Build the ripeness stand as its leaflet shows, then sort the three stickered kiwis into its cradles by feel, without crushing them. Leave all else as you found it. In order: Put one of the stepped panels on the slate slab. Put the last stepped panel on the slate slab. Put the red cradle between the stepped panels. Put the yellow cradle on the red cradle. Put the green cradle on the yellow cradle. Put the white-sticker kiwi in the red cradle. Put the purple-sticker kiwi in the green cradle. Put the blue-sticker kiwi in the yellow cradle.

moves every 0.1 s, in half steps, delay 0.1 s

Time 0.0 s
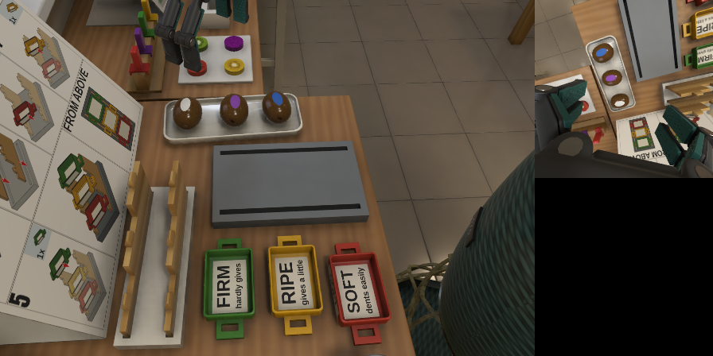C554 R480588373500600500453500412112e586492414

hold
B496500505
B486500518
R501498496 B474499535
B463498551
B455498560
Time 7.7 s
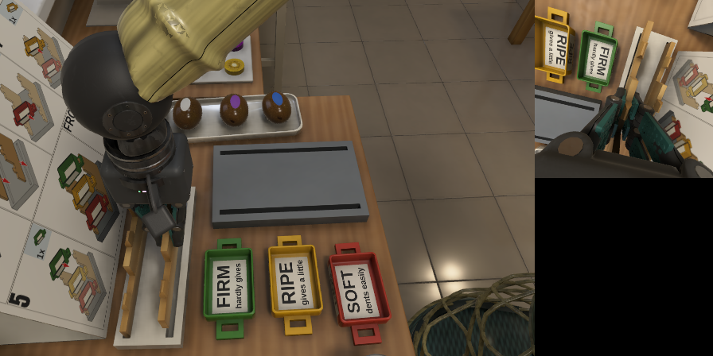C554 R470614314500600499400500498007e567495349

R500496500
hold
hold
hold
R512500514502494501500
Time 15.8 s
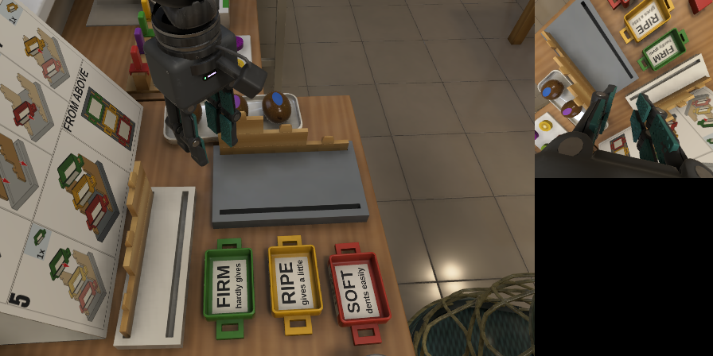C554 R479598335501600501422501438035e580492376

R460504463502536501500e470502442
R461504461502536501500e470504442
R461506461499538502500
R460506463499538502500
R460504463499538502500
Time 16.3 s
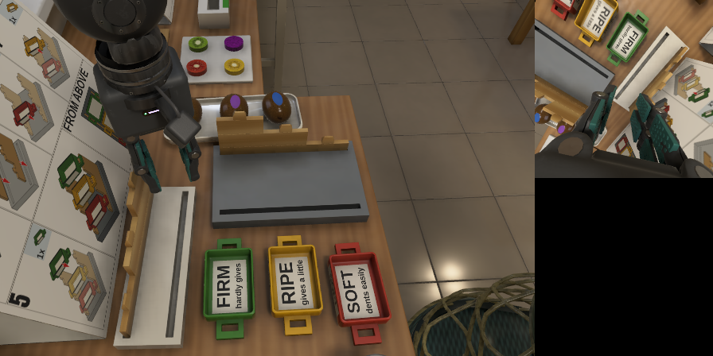C554 R469599326501600501406501466035e573493363

R460504460499536502500
R459506461499534502500
R460506463499526502500
R465504466500516503500
R478502480502508501500
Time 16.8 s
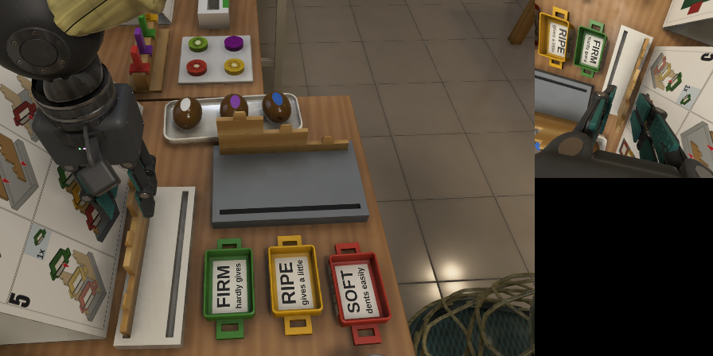C554 R458600315500600500400500496035e564498346

R491500491
R498500499
hold
hold
R500516500e494506508
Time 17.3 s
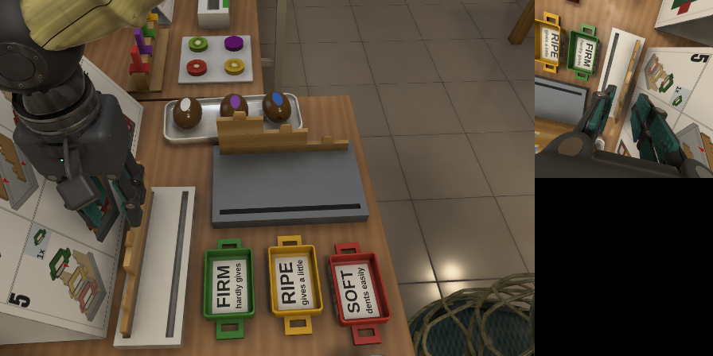C554 R456601314500600501400500497035e563498345

R500536500
R498562499
R500576497499502502500
R500578497
R500572500500500500500e474524502
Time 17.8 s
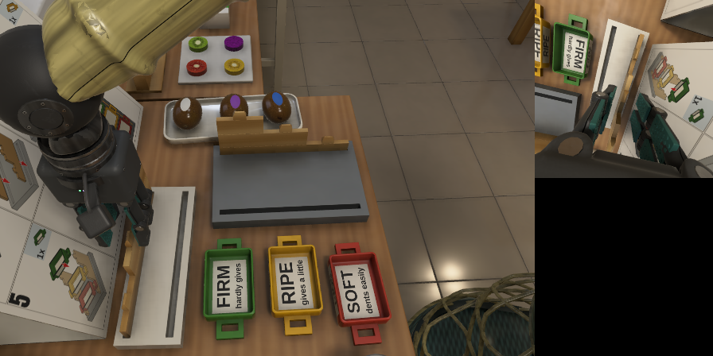C554 R456617314500600500400500498035e557503344

R500550500
R500530500
R501512498
R501506498
hold
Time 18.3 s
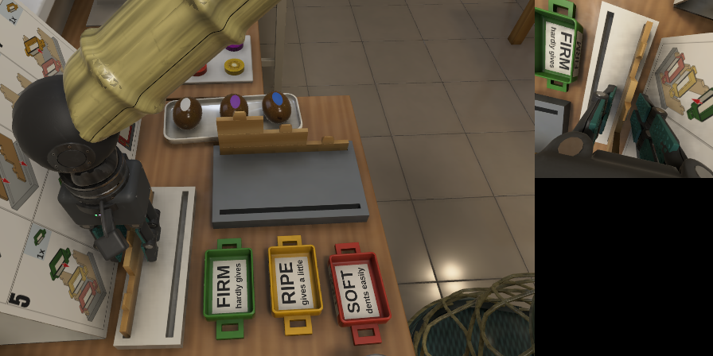C554 R456625314500600500400500497035e554506344

hold
R501500498500500500464
hold
R500500500
hold
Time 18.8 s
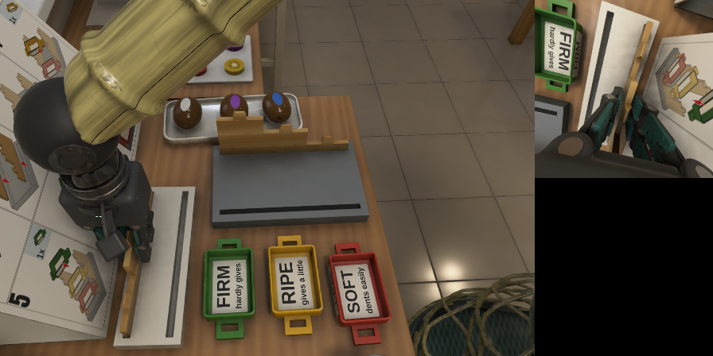C554 R456625313500600500400500497007e554506344

hold
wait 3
R500488500
R500476500
R501460498
R501454498
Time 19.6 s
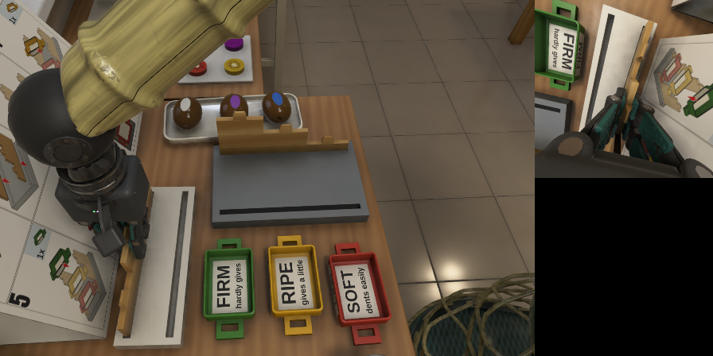C554 R456621314500600500400500497007e556505344

R500458500
R500468500
R500480500
R500488500
hold
